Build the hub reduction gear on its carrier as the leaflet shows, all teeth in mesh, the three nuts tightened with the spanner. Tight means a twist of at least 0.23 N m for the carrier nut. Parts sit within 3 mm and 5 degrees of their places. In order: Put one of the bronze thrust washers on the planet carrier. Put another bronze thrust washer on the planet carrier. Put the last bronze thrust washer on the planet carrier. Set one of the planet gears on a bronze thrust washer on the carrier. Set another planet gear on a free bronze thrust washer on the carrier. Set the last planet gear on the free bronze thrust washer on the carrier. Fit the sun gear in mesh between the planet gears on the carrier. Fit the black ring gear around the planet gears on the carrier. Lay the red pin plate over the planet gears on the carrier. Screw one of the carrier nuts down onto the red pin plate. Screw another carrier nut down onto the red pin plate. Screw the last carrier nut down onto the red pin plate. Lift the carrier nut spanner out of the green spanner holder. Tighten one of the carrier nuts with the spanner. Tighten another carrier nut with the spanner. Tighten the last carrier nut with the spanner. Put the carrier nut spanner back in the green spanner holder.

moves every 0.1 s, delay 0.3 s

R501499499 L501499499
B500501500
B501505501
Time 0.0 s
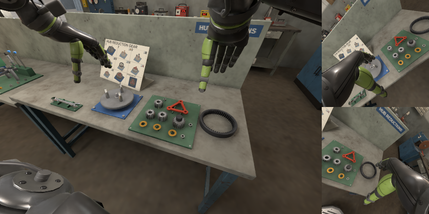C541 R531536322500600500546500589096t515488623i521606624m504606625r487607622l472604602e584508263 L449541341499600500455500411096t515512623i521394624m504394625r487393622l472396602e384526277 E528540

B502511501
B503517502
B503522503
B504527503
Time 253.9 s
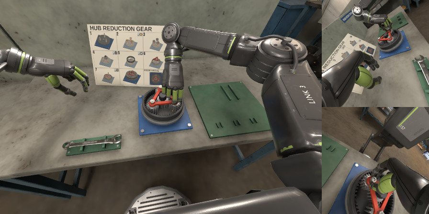C550 R516591338500600499501499400014t515531624i524561625m507560626r490540566l479539559e569539319 L427574330515598508415517451026t515473624i523433626m506433625r490460566l479461559e378569256 E491550

Rt501508498r500500497l500500497
R501499500501512500500i500497499
R501499499501534500500t500507498i500497499m499494498r500500497e526499494
R502499499500549500500i499496499r500500497l501501498
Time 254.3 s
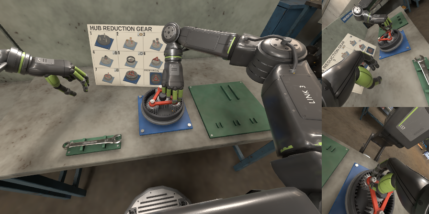C550 R516591338501600499501499400013t515532624i523560625m507560626r490540566l479539559e569539319 L427574330515598508415518450026t515473624i523433626m506433625r490460566l479461559e378569256 E491550

R502499500500553500500t500508498m499494497l501501498e545498484
R501499500501554500500t501509498i499496499m500493497r500500497l501501498
R501499500501555500500t501510497i499495498r500501497l500500498e543493478
R501499500500554500500l500500498
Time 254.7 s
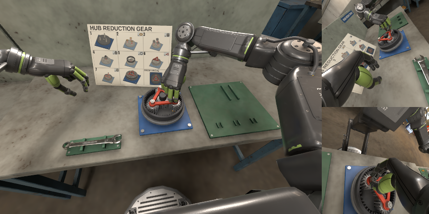C550 R516591338501600499459500409011t515533624i524559625m506559626r490540562l479540556e579539316 L427574330516598508415518450026t515473624i523433626m506433625r490460566l479461559e378569256 E491550

R501499500500552500500r500501497l500500498
R501499500501548500500i499496499l500501498e524479478
R501499499501542500500e513471482
R501499499501537500500
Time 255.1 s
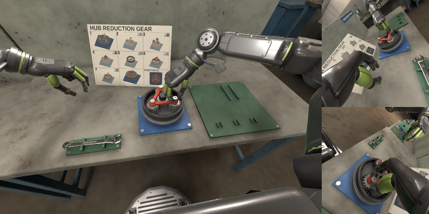C550 R515591338502600499406501466011t515533624i523559625m507559626r490541559l479540553e597536308 L427574330515598508415518451026t515473624i523433626m506433625r490460566l479461559e378569257 E491550

R501499500501535500500t500510497m499493497r500502499l500501499
R501499500500533500500
R501499499500532500500e494487499
R501499500500533499500e496502505
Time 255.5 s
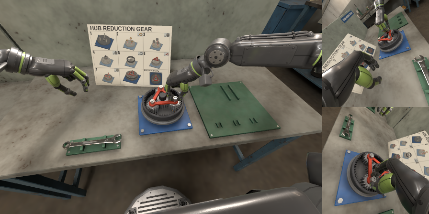C550 R516591338501600499407501536011t515533624i523559625m507559626r490541557l478541551e604526300 L427574330515598508415518451026t515473624i523433626m506433625r490460566l479461559e378569257 E491550

R501499500500537500500e494515511
R501499500501542500500e487516516
R501499500501547500500
R500499500501551500500
